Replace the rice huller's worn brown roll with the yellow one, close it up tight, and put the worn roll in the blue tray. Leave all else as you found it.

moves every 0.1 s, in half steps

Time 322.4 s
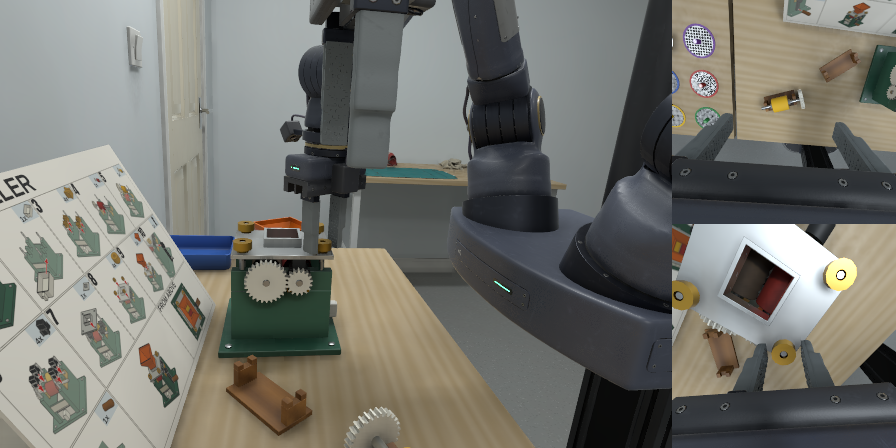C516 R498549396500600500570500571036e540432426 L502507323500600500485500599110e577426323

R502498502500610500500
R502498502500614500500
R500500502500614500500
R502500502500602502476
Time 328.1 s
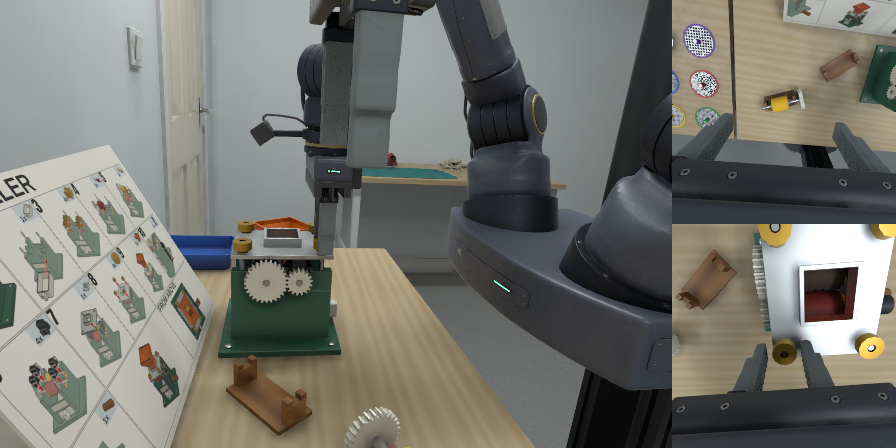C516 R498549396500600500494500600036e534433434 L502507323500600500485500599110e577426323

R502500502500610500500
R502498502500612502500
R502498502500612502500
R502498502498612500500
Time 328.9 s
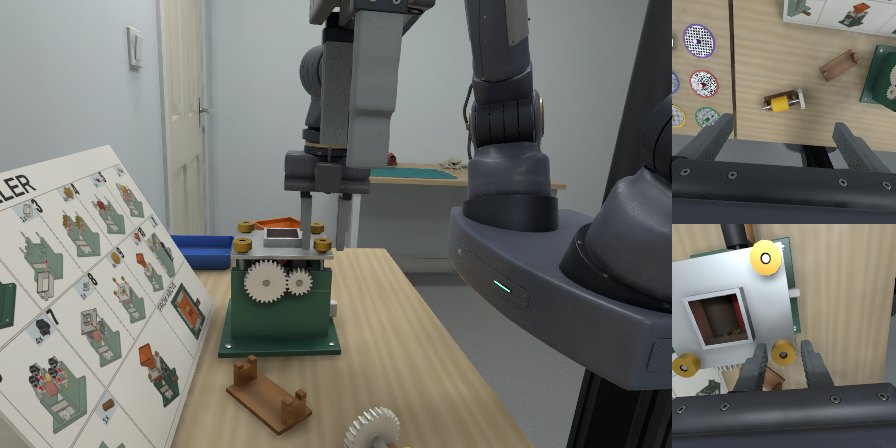C516 R498549396500600500600500496036e546433418 L502507323500600500485500599110e577426323

R502500502500558500500
R500500502500504500500
R500498502500448502500
R502498502500406500500
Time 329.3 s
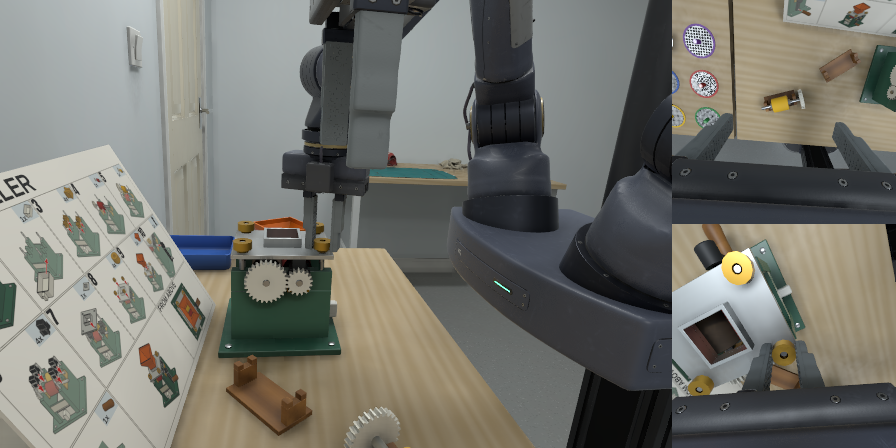C516 R498549396500600500599500487024e547433417 L502508323500600500485500599110e577426323

R502498502500390500500
R502498502500388500500
R502498502500388500500
R502498502500388500500
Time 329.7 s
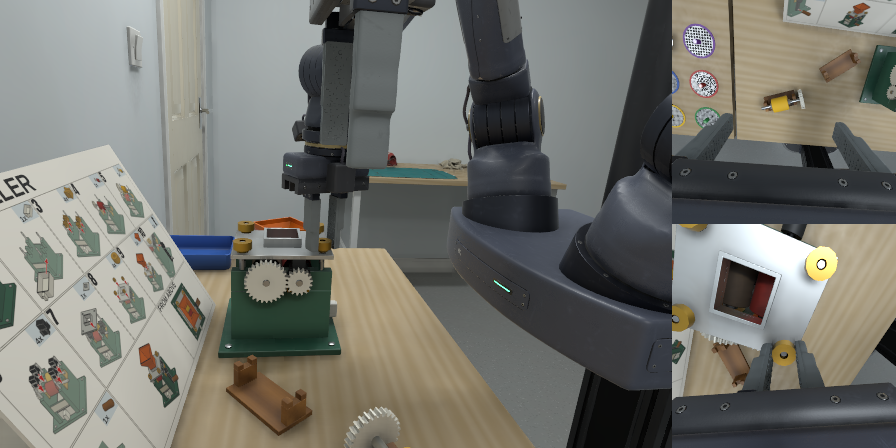C516 R498549396500600500578500563024e541432425 L502507323500600500485500599110e577426323

R502498502500386500500
R502498502500390500500
R502498502500390500500
R502498502500388500500
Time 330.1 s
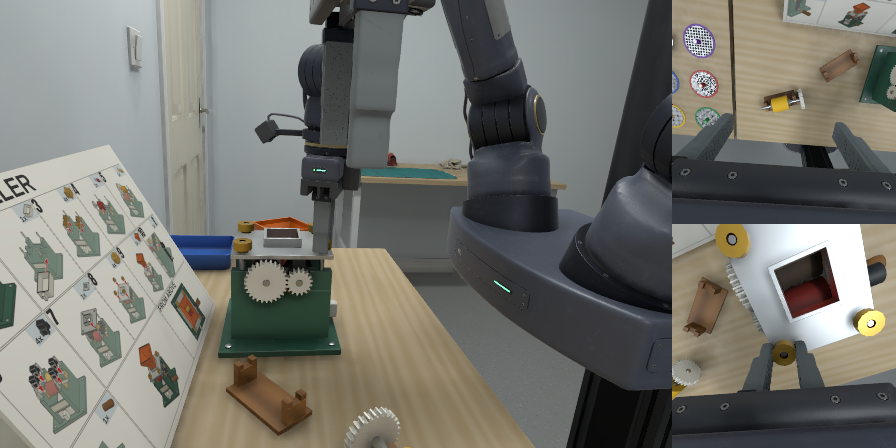C516 R498549396500600500504500600024e535432433 L502507323500600500485500599110e577426323

R502498502500388500500
R502498502500386500500
R502498502502386500500
R502498502502386500500
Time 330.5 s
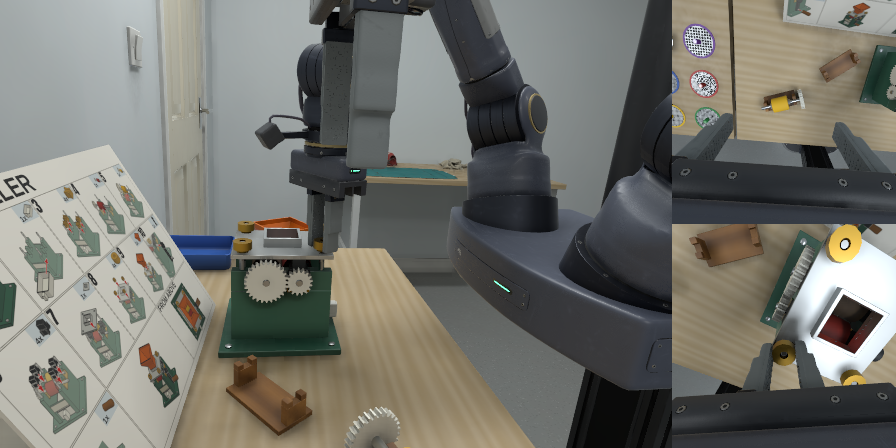C516 R498549396500600500437500577024e530434441 L502507323500600500485500599110e577426323

R502498502500388500500
R502498502500386500500
R502498502500388500500
R502498502500390500500
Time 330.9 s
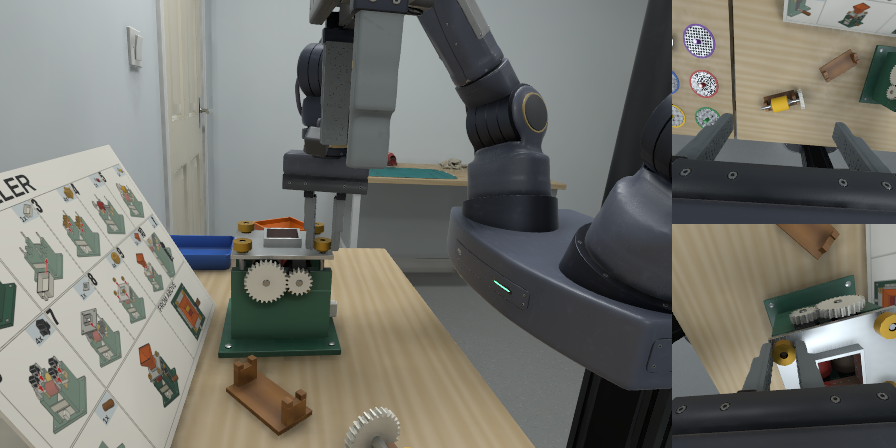C516 R498549396500600500400500494024e524437447 L502507323500600500485500599110e577426323

R502498502500388500500
R502498502500388500500
R502498502500386500500
R502498502500386500500
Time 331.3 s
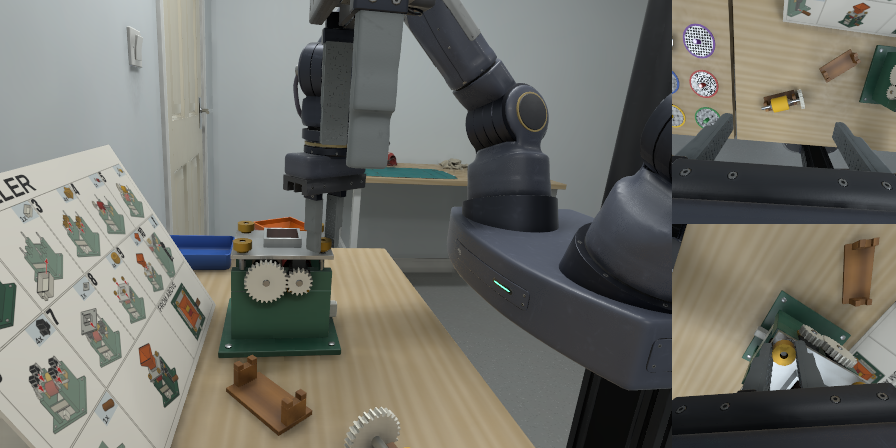C516 R498549396500600500437500422024e520441453 L502507323500600500485500599110e577426323

R502498502500388500500
R502498502500386500500
R502498502500388500500
R502498502500394500500
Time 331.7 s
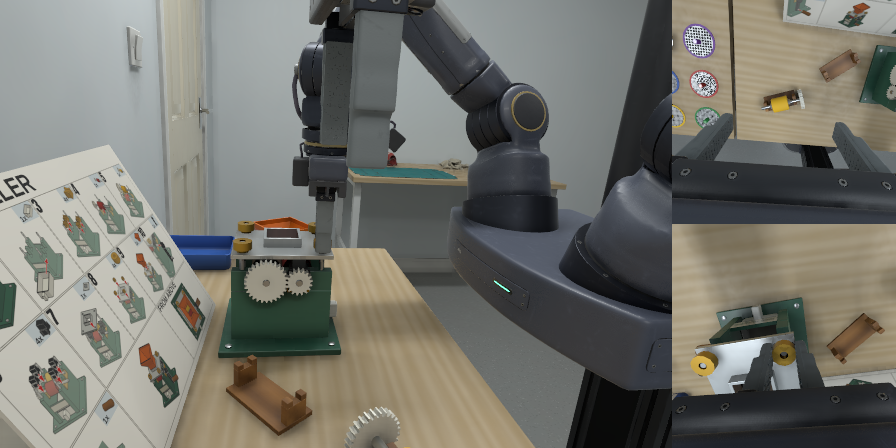C516 R498549396500600500516500401024e515446458 L502507323500600500485500599110e577426323

R502498502500434500500
hold
hold
hold
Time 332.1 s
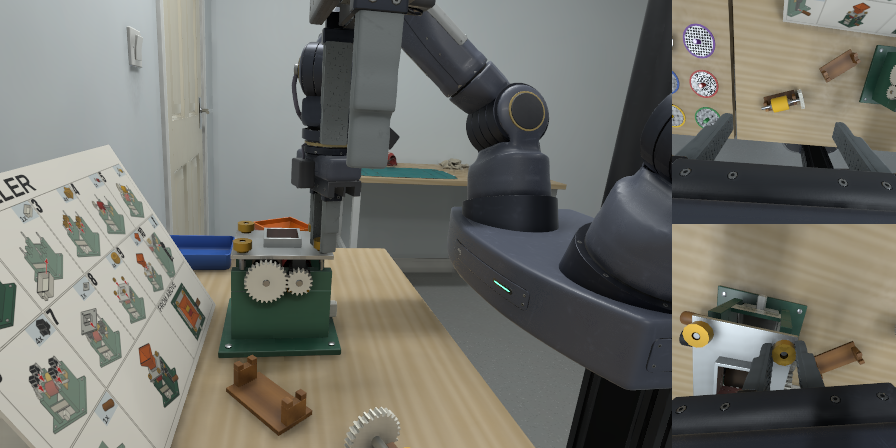C516 R498549396500600500544500410024e514448459 L502507323500600500485500599110e577426323

R502498502500508500512
R502498502500520500500
R502498502500556500500
R502498502500592500500
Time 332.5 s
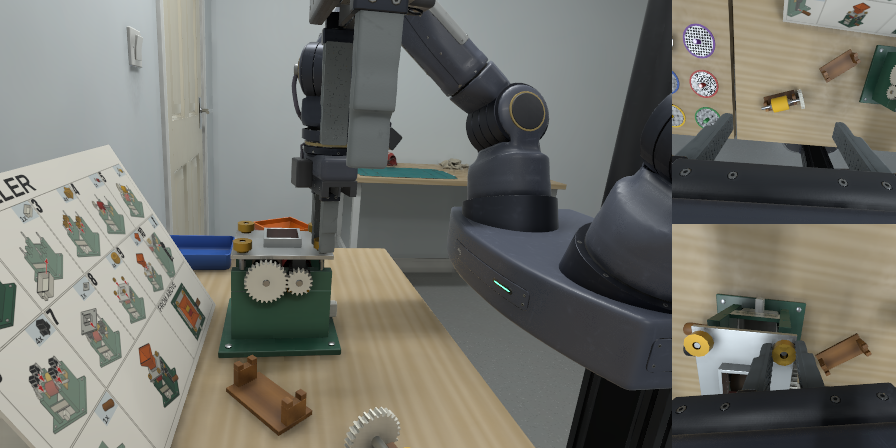C516 R498549396500600500525500403024e515446458 L502507323500600500485500599110e577426323

R502498502500608500500
R502498500500614500500
R502498500500614500500
R502498500500612502500
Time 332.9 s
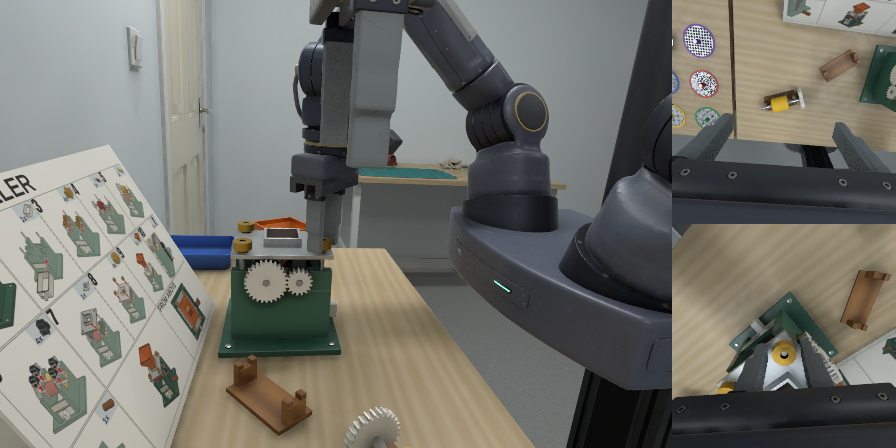C516 R498549396500600500446500416036e519441453 L502507323500600500485500599110e577426323

R502498502500612500500
R502498502500614500500
R500500500500612500500
R502500500500610500500
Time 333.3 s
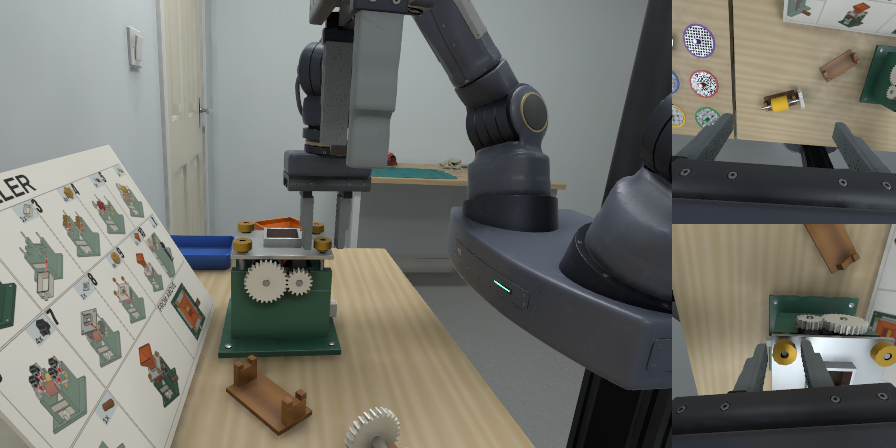C516 R498549396500600500404500473036e524438447 L502507323500600500485500599110e577426323

R502498502500612500500
R502498502500612500500
R502498502500612500500
R502498500500610500500
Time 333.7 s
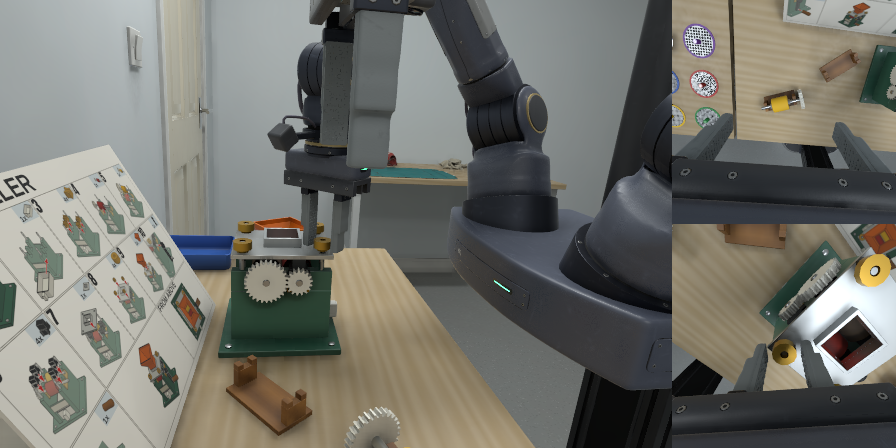C516 R498549396500600500422500562036e529435441 L502507323500600500485500599110e577426323

R502500502500612500500
R502500502500612500500
R502500502500612500500
R502498502500612500500
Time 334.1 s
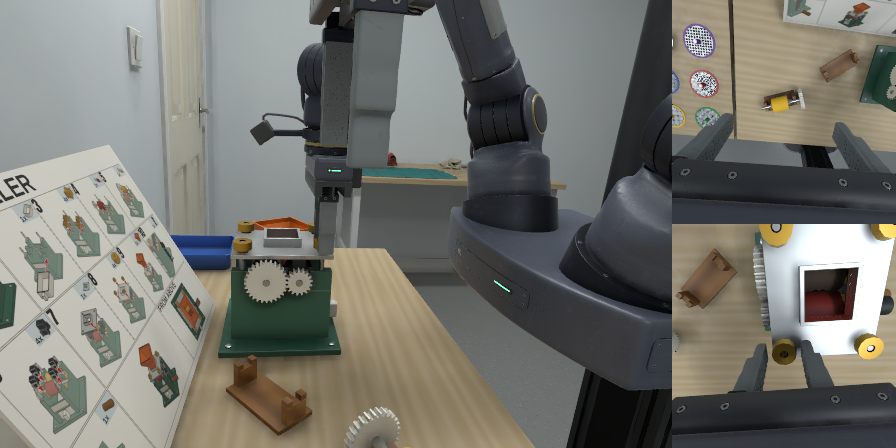C516 R498549396500600500483500598036e534433434 L502507323500600500485500599110e577426323

R500498502500614500500
R500498502500612502500
R502500502500612502500
R504500502500614500500
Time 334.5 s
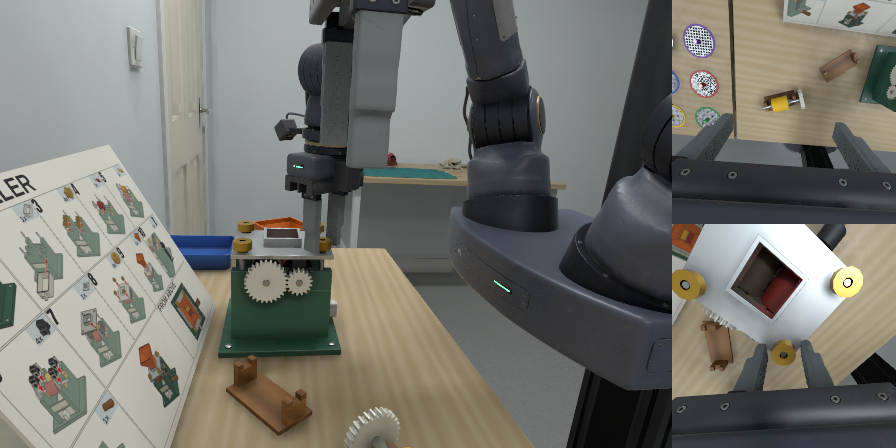C516 R498549396500600500570500572036e540432426 L502507323500600500485500599110e577426323

R502498500498612500500
R500498500500612500500
R500498502500614500500
R502500502500604502476
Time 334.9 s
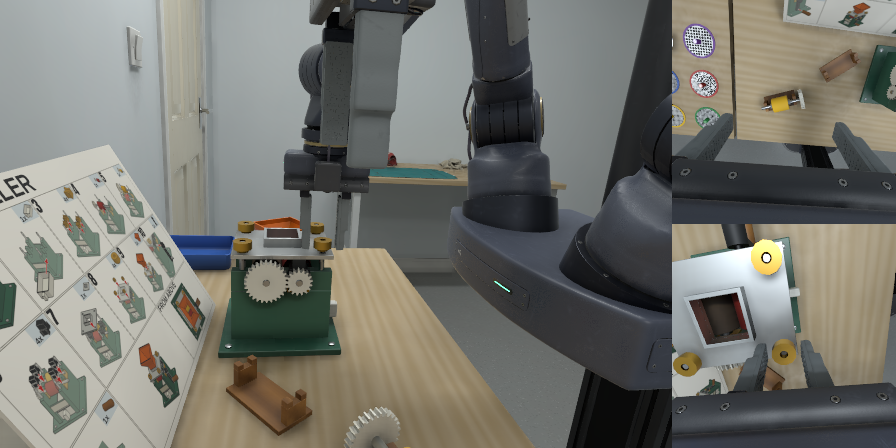C516 R498549396500600500600500497036e546433418 L502507323500600500485500599110e577426323

R502500504500562502500
R502498502500508500500
R502498502500454500500
R502498502500412500500
